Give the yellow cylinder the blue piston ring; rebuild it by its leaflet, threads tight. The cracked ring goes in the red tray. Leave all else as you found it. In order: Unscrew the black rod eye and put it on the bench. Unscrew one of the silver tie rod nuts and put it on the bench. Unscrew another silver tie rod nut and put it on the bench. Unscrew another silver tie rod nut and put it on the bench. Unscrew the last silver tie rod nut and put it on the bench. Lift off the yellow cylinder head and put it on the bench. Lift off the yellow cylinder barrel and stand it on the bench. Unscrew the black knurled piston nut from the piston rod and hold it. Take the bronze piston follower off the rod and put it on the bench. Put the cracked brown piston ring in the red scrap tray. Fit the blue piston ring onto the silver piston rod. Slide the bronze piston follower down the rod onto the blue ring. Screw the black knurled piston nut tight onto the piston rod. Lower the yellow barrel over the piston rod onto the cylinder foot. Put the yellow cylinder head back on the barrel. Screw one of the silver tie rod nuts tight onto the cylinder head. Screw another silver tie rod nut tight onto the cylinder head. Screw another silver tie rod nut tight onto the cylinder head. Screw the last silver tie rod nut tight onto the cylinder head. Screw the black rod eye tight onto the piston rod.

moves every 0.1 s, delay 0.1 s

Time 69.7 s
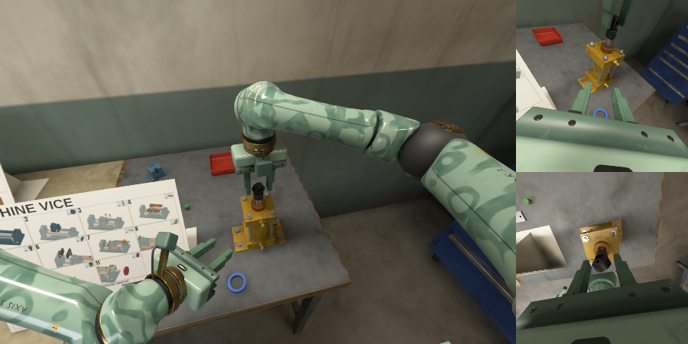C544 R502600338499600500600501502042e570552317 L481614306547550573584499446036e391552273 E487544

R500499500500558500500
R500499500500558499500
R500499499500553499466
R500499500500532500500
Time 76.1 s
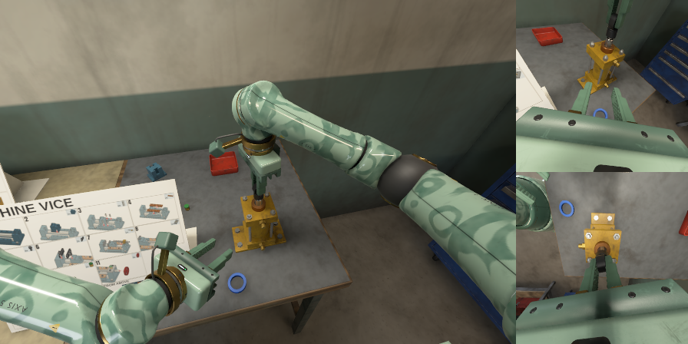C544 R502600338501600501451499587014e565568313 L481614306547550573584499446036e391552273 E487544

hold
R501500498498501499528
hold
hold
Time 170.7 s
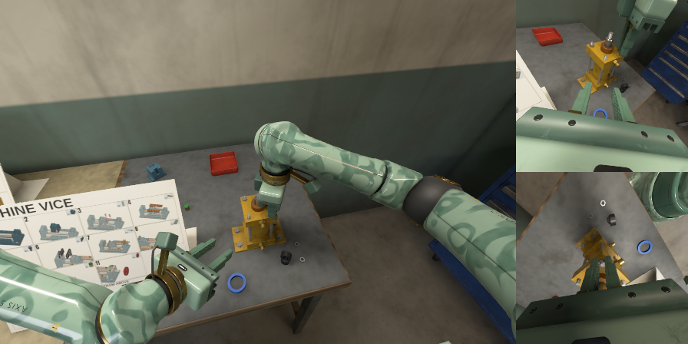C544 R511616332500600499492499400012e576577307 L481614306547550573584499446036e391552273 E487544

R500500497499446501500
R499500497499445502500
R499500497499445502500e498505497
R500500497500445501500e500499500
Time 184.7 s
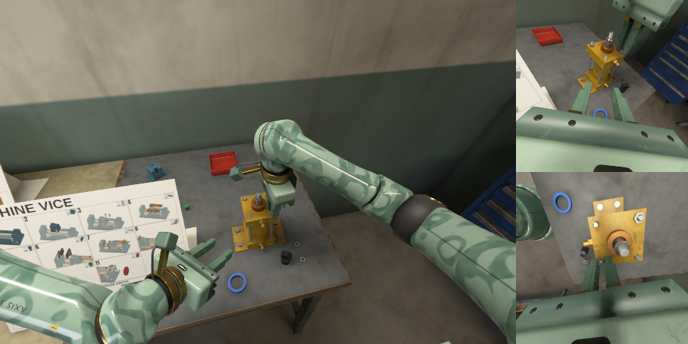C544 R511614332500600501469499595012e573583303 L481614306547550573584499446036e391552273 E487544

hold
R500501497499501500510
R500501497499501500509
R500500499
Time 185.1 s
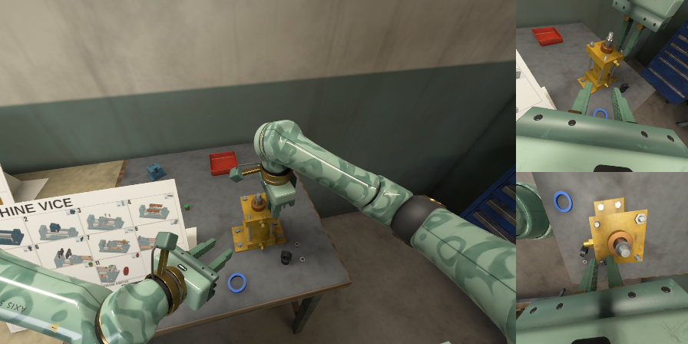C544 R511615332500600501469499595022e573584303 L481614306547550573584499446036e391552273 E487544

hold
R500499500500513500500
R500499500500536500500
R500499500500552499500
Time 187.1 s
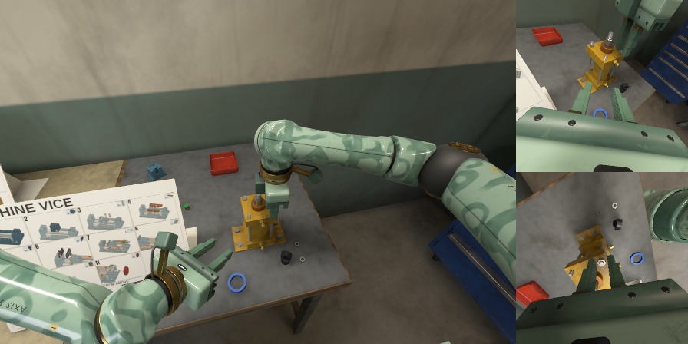C544 R511615332499600499493499400021e580561312 L481613306547550573584499446036e391552273 E487544

R500500499499556500500
R500499500499556500500
R500499500500556499500e500492502
R500499500500556499500
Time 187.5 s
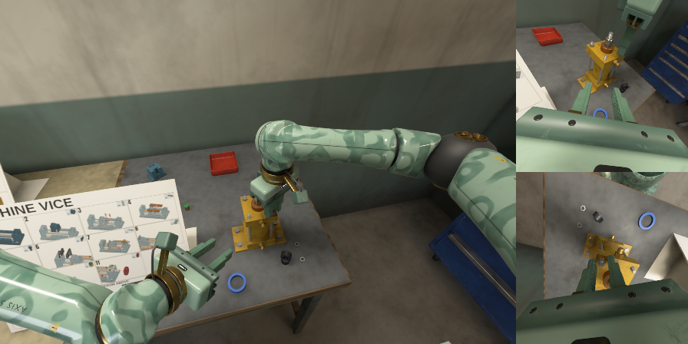C544 R510615332499600499419498442021e580556314 L481614306547550573584499446036e391552273 E487544

R500499500500556500500
R501500500500543500486
R501500499500520500500
hold
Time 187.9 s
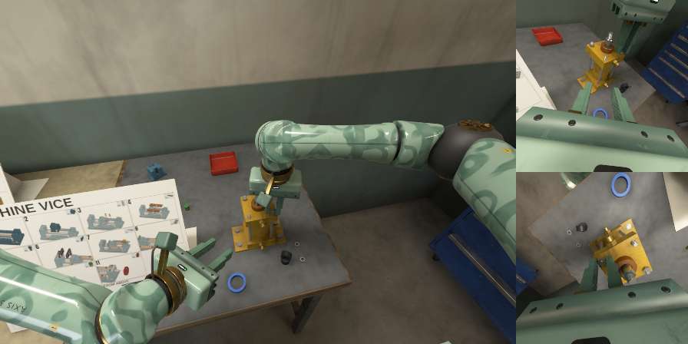C544 R511615332499600500401499517012e580552314 L481613306547550573584499446036e391552273 E487544

hold
R500499499500486500500
R500499499500463500504
R500499499500449500500
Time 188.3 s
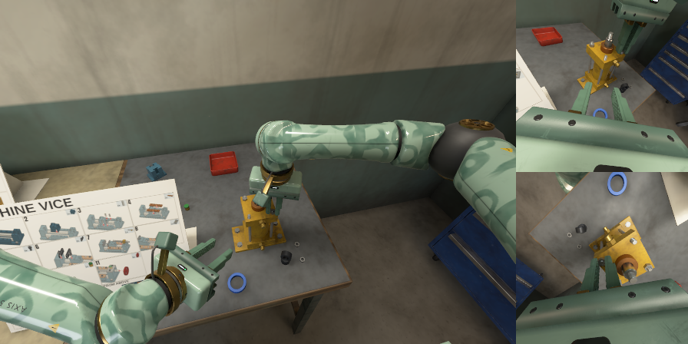C544 R511615332499600500401499513012e580552314 L481614306547550573584499446036e391552273 E487544

R500500499500445501500
R500500499500444501500e500514497
R500500499500443500500
R500500499500443500500
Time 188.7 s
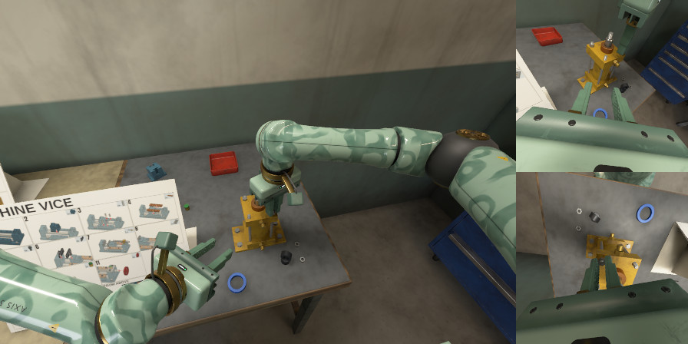C544 R511614332499600500431499427012e580558313 L481613306547550573584499446036e391552273 E487544

R500500498500444500500
R500500498500444500500
R500500498500443501500e498513496
R500500498499443501500
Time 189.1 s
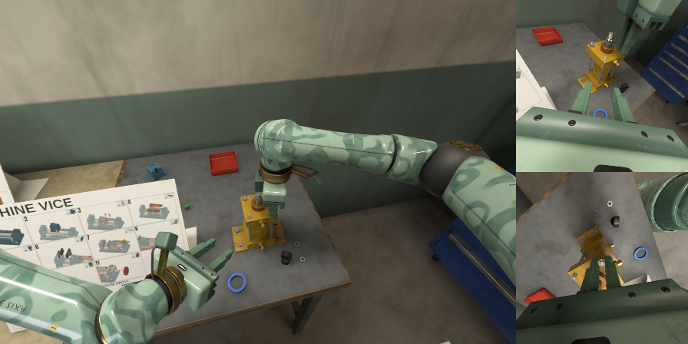C544 R511614332500600499500499400012e580561312 L481613306547550573584499446036e391552273 E487544

R500500498500444500500
R500500498500444500500
R500500498500443501500e498514496
R500500498499443501500
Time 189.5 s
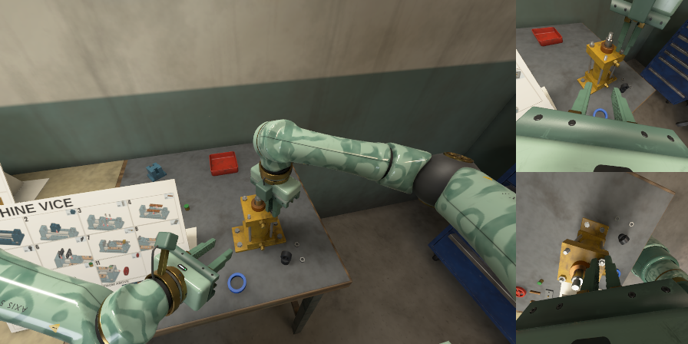C544 R511614332501600500583499445012e578568310 L481614306547550573584499446036e391552273 E487544

R500500498500444501500
R500500498500443501500
R500500498500443501500e496514494
R500500498500444501500
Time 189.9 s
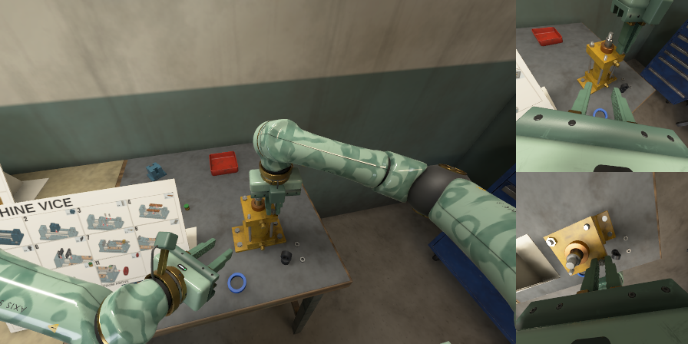C544 R511614332501600500598499518012e577571309 L481613306547550573584499446036e391552273 E487544

R500500498500444501500
R500501498499444501500e495515493
R500501498499444501500
R500501498500444501500
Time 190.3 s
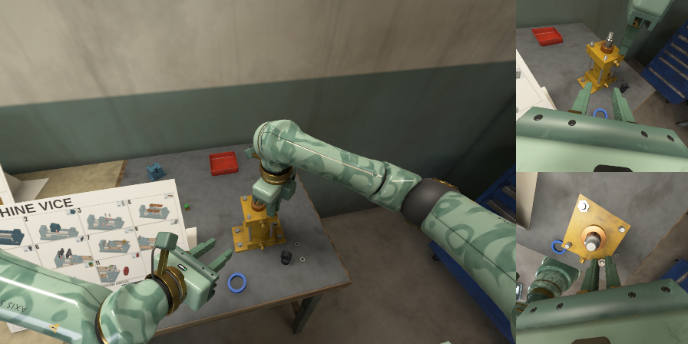C544 R511614332500600501550499587012e575577307 L481614306547550573584499446036e391552273 E487544

R500501498500443501500e493515492
R500501498499456500500
R500501497499480500500
hold
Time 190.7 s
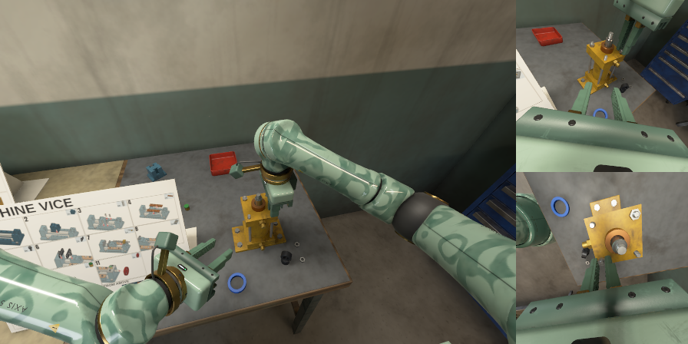C544 R511614333500600501473499596012e573582304 L481614306547550573584499446036e391552273 E487544

hold
R500501497499500500510
R500501497499500500509
R500500499
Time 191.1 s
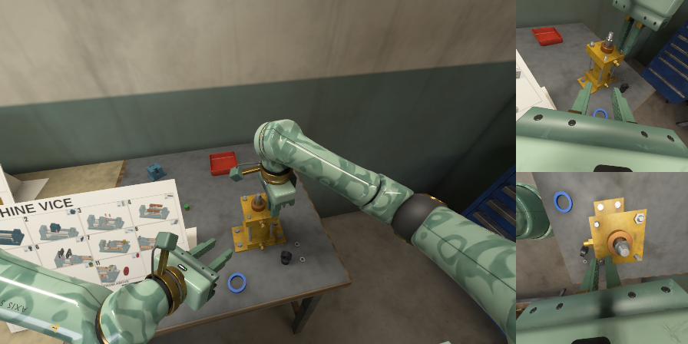C544 R511614332500600501468499595023e573583304 L481614306547550573584499446036e391552273 E487544

hold
R500499500500504500500
R500499500501525500500
R500499500501546499500e505491505
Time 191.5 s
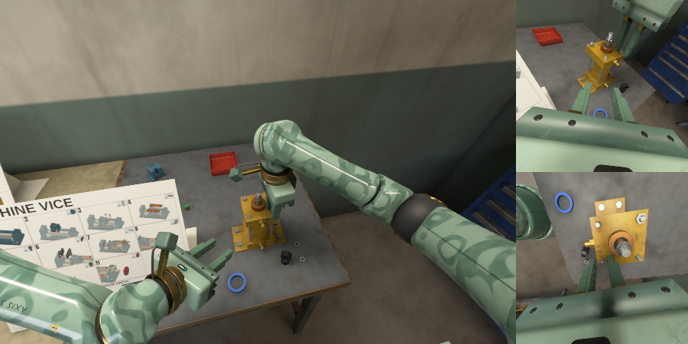C544 R511615332500600500471500596021e573583304 L481614306547550573584499446036e391552273 E487544

R500499500500554499500
R500500500500556500500
R500500499500557500500
R501499499500557499500e504488505
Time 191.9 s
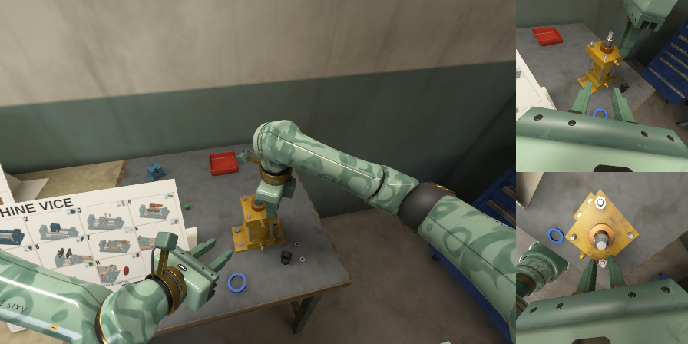C544 R511615332500600501557499582021e576576307 L481614306547550573584499446036e391552273 E487544

R501498500500556499500
R500499500500556500500
R500500500500556500500
R500499500500555499500e502490504
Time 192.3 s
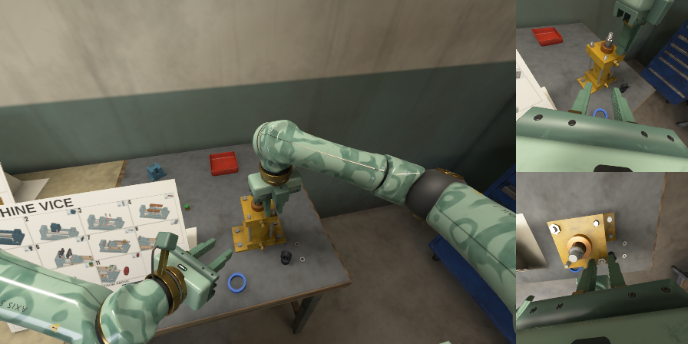C544 R511615332501600500600499510021e578570310 L481614306547550573584499446036e391552273 E487544

R500499499500556499500
R499499499500556500500
R500499500500556500500
R500499500500557500500
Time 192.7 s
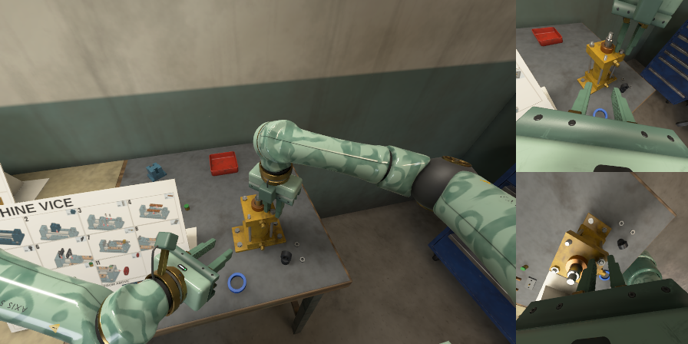C544 R511615332500600500579499439021e579566311 L481614306547550573584499446036e391552273 E487544

R500499500500556500500e501491503
R500499500499555499500
R500500499499556499500
R500499500500557500500
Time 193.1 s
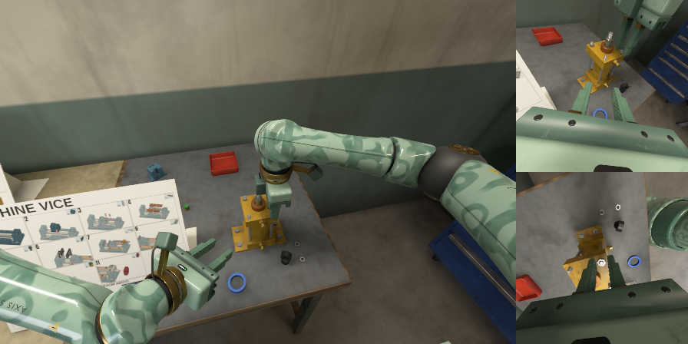C544 R511614332500600499504499400021e579561312 L481614306547550573584499446036e391552273 E487544

R500499500500557500500
R500499499500556500500e500492502
R500499500500555500500
R500500500500556500500
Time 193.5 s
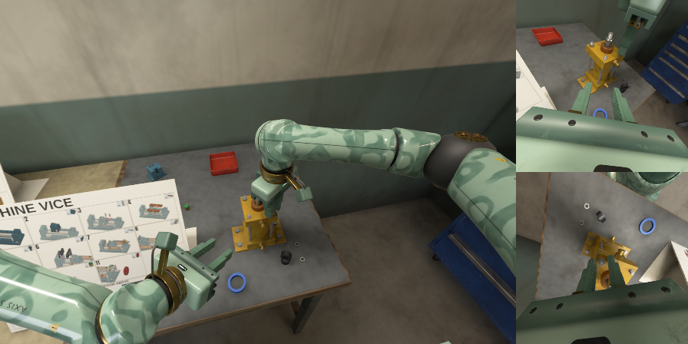C544 R510614332499600500426499433021e580557314 L481614306547550573584499446036e391552273 E487544

R500499500500556499500
R500499500500552500486
R500500500500532500500
R500500499500511500500
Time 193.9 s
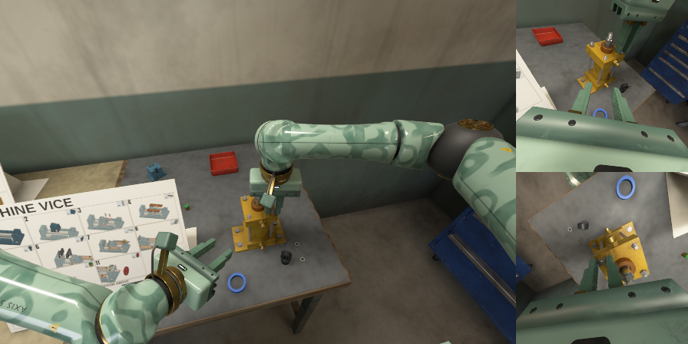C544 R511614332499600501401499511013e580552315 L481614306547550573584499446036e391552273 E487544

hold
R500500499500496500500
R500500499500475500504
R500500499499454501500e502513497
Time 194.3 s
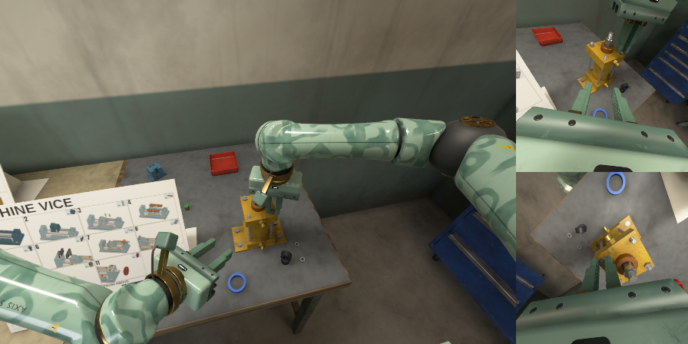C544 R511614332499600501402499519012e580551315 L481614306547550573584499446036e391552273 E487544

R500500499499446501500
R500500499500444500500
R500500499500444500500
R500500499500444501500
